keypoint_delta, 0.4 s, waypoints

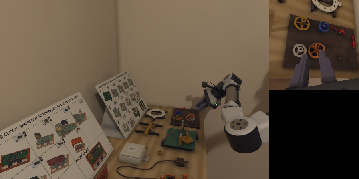R 345 397 952, -51 75 42, 5 -46 88, 19. Base. Camera 1305, -1 29 96, 100 2 0

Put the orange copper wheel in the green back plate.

R464550530504503499500501499
